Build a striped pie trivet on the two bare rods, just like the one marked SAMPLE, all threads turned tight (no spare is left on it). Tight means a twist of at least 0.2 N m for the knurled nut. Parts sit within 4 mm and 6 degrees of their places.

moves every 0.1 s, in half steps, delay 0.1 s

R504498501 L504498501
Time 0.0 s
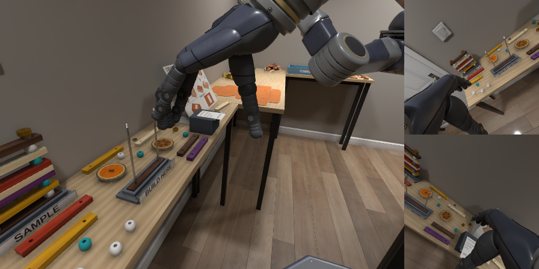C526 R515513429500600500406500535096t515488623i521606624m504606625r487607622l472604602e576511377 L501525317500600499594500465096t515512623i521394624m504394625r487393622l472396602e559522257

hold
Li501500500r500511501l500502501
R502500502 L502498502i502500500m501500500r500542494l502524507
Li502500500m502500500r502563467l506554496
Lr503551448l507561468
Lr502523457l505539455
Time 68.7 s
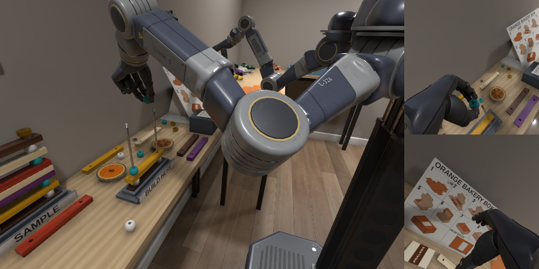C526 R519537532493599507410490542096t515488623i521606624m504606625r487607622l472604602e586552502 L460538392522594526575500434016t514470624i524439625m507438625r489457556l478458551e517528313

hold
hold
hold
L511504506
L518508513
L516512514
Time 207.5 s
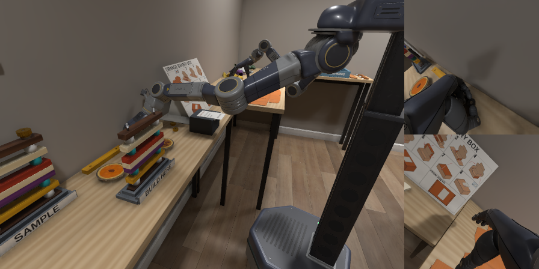C526 R560564583495600503404494527096t515488623i521606624m504606625r487607622l472604602e636566544 L430601444489598514578500563006t518470606i518439608m506457574r490460566l479461560e522542409

Lt500498498i500503497m500500497r500500497l500500498
Ll501500497
Lt500496499i501505498m500500497r500500497
Lm500500497r500500497l501499497
Lm500500497r500500497
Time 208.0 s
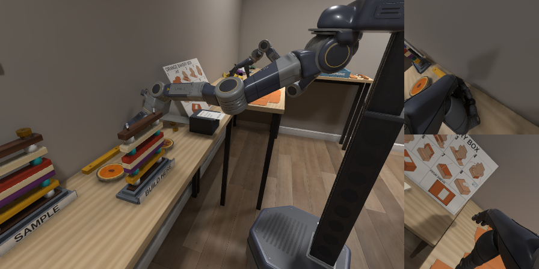C526 R560564583495600503404494527096t515488623i521606624m504606625r487607622l472604602e636566544 L430601444489598514578500563006t518469606i518439608m506457571r490460563l479461557e522542409

Lm500500497r500500497l500500498
L503494495m500500497r500500497l500500498
L505484491
L509470476500506500500m500499498r500499498l500499498
L514450459500516500500
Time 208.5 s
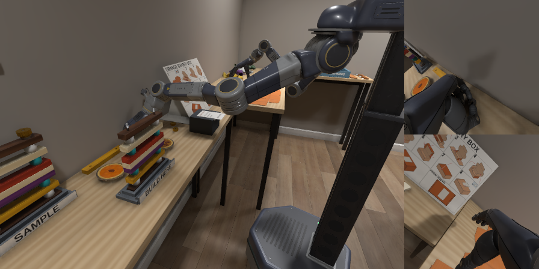C526 R560564584495600503404494527096t515488623i521606624m504606625r487607622l472604602e636566544 L430599442489599514578500563005t518469607i518439608m506457566r490460559l479460553e523542405

L518438443500526500500
L520430434500532500500m500500499r500498499l500499500
L521426428500534500500e527490413
L521426426500534500500e528484419
L521430426500534500500e528484429
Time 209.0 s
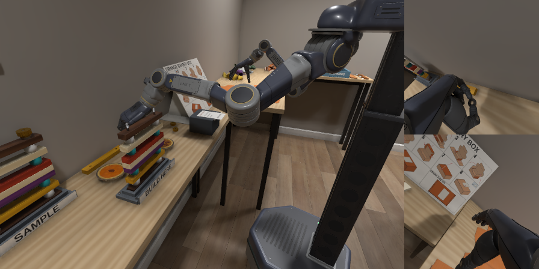C526 R560564583495600503404494527096t515488623i521606624m504606625r487607622l472604602e636566544 L435582426493599515592500540006t518469607i518439608m506456565r490458557l478459552e530541382

L521432426502534500500e529482437
L519430424502534500500
L519432422500536500500
L520436420500536500500
L520436418500534500500
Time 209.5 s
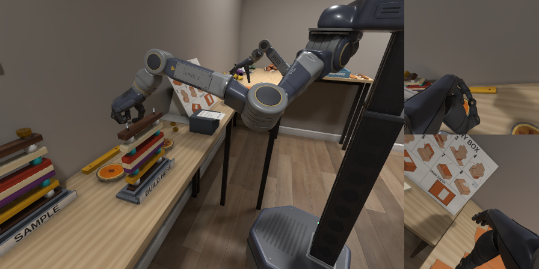C526 R560564583495600503404494527096t515488623i521606624m504606625r487607622l472604602e636566544 L440564405498598517600500509006t518469607i518439608m506456565r490457557l478459552e537536367

L518438416500534500500
L520440416500534500500
L522444416500534500500
L523448414500534500500
L526458415500530500500e504456485
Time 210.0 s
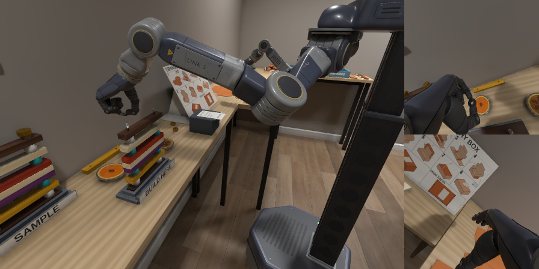C526 R560564583495600503404494527096t515488623i521606624m504606625r487607622l472604602e636566544 L445548382504598517597500477006t518469607i518439608m506456565r490457557l478459552e540526360

L528472421498520502500
L529486435498512500500
L522496456
L513502478
L507502493
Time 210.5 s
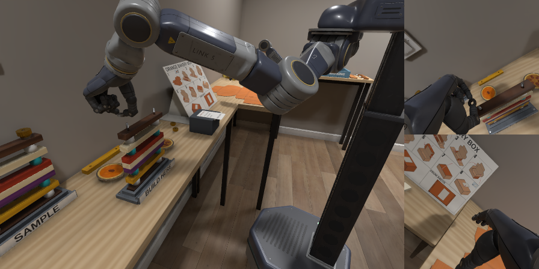C526 R560564583495600503404494527096t515488623i521606624m504606625r487607622l472604602e636566544 L451543365506598516593500464006t518469607i518439608m506456565r490457557l478459552e542522357

hold
hold
hold
L505498505502500498500
L507500509503500493500
L506500511502500490500
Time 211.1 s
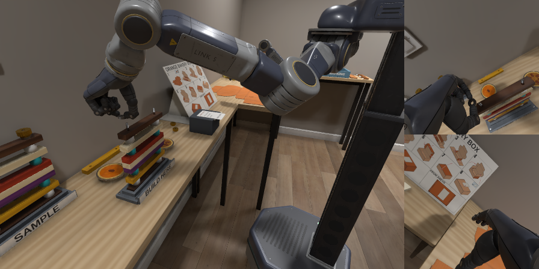C526 R560564583495600503404494527096t515488623i521606624m504606625r487607622l472604602e636566544 L452544365508598517593499464006t518469607i518439608m506456565r490457557l478459552e541521357

L505500509502500490500
L505502507502500490500
L505504505503500491500
L505508503
L502510502
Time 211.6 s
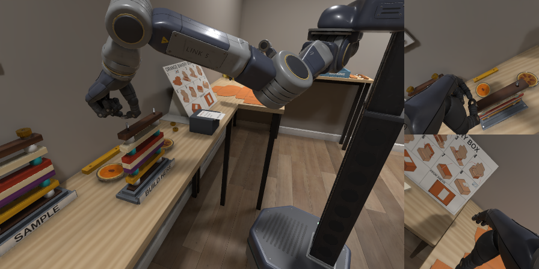C526 R560564583495600503404494527096t515488623i521606624m504606625r487607622l472604602e636566544 L453545367517597519593491464006t518469607i518439608m506456565r490457557l478459552e539519360

L502506500
hold
hold
L504504501
L506510501
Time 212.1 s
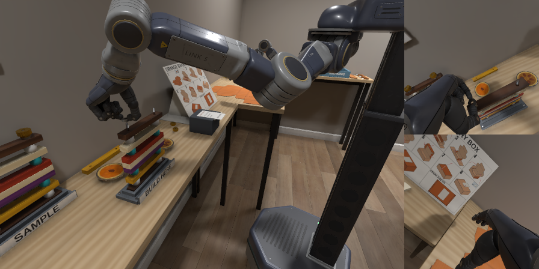C526 R560564583495600503404494527096t515488623i521606624m504606625r487607622l472604602e636566544 L452547367517597519593491464006t518469607i518439608m506456565r490457557l478459552e539520360

L504510501
L502506500
hold
L504500501
hold
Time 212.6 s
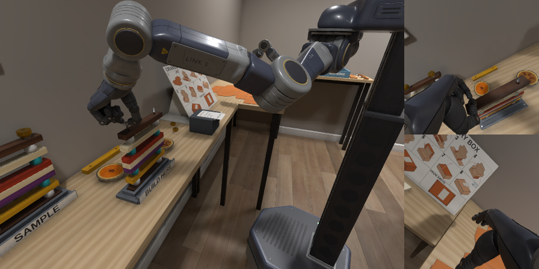C526 R560564583495600503404494527096t515488623i521606624m504606625r487607622l472604602e636566544 L453549367517597519593491464006t518469607i518439608m506456565r490457557l478459552e539522360

hold
L504508499
L502516500
L502516500
L502510502
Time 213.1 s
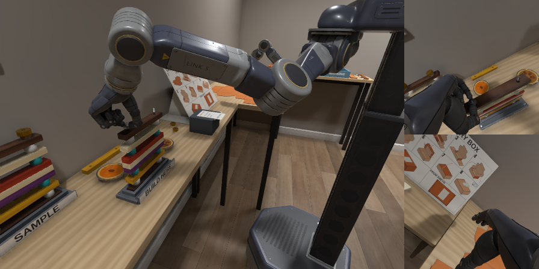C526 R560564583495600503404494527096t515488623i521606624m504606625r487607622l472604602e636566544 L453552367517597519593491464006t518469607i518439608m506456565r490457557l478459552e539523360

L504504501
hold
hold
hold
Rm500499500
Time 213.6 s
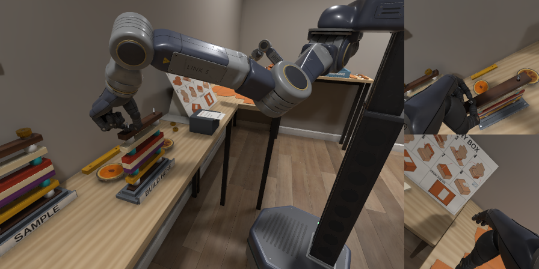C526 R560564583495600503404494527096t515488623i521606624m504606625r487607622l472604602e636566544 L453553367517597519593491464006t518469607i518439608m506456565r490457557l478459552e540524360

Ri498500500m500485500r500492501l500499501
Ri496500500m500453485r500462496l502480507
Ri495500500m501445465r502437471l505448498
Rm502459453r502447450l507438471
Ri498500500m502483465r502474452l505459452
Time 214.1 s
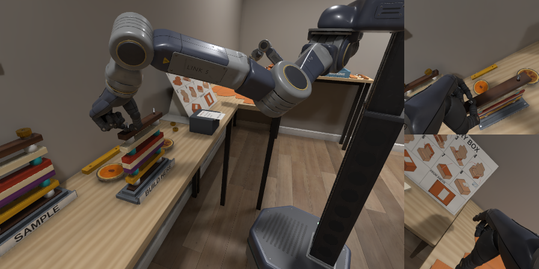C526 R560564583495600503404494527073t515488623i516605624m505549592r489544594l477552599e636566544 L453553367517597519593491464006t518469607i518439608m506456565r490457557l478459552e540524360

Rm501495483r501496473l502486462
Rl500500483
hold
R499500494t500508501i500492501m500500499r500500499l501501498 Lt500498499i500502500
R494504485t500512501i500489501r500500499 Lt500499500i500501500
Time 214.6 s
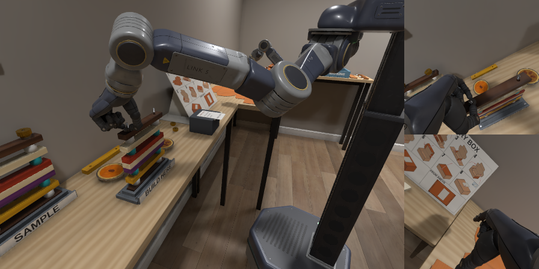C526 R560564583495600503404494527069t515490624i515603624m506544575r490540567l479538561e635566544 L453553367517597519593491464006t518469607i518439608m506456565r490457557l478459552e540524360

R483510466500498500500t500513501i500487501 Lt500502500i500498500
R469516444500496498500t500511497i500487491l500500499 Lt500504501i500497500
R461520431500496498500t500511491i500486486 Lt500505500i500495500
R458524425498496500500t501513483i501488484 Lt499506500i499492500m500501504r500502503l500500502
R456524424498496500500i501490490 Lt499504499m500500506r500502504l500500503
